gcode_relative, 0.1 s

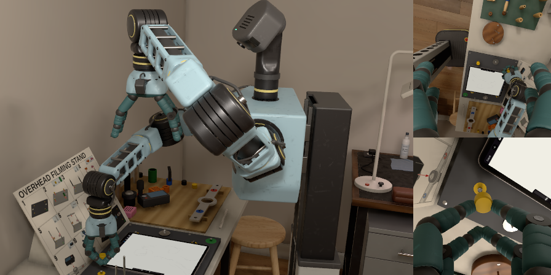R 473 44 79, -1 0 -100, -95 -32 1, 14, tips 19 -13 130, 19 17 131, -19 5 127, -19 -5 127. L 312 237 512, 0 0 -100, 100 0 0, 112, tips 19 66 131, 19 -66 131, -19 -66 131, -19 66 131. Base. Camera 124 1261 820, 6 -95 -29, -100 -7 4

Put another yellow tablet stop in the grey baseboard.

T1 G91 G1 X0.0 Y0.0 Z0.0 A0.0 B0.0 C0.0 S0.0
T1 M100 (thumb) 0.0 -5.0 4.0
T1 M100 (index) 0.0 7.0 8.0
T1 M100 (middle) 0.0 7.0 7.0
T1 M100 (ring) 0.0 -7.0 7.0
